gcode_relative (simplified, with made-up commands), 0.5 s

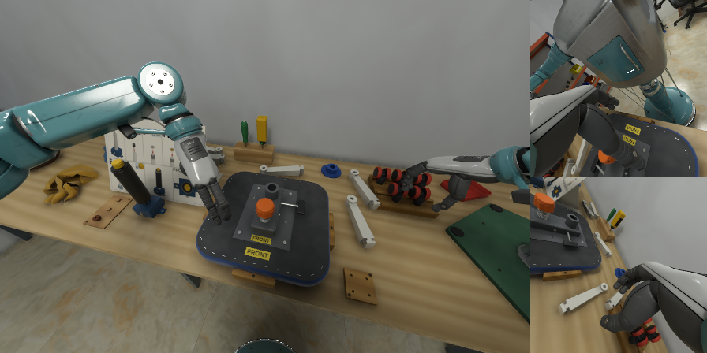R 439 -375 1012, 0 0 -100, 92 39 0, 54, tips 15 12 124, 24 81 126, 7 82 125. L 401 126 1039, 0 0 -100, 77 63 0, 96, tips 16 12 123, 24 -105 125, 6 -106 126. Base. Camera 161 1 1339, 72 1 -69, 1 -100 0

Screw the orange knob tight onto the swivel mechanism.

T1 G91 G1 X0.0 Y0.0 Z0.0 A0.0 B0.0 C0.0 S54.3
T2 G91 G1 X-1.9 Y2.9 Z0.6 A0.0 B0.0 C0.0 S95.6
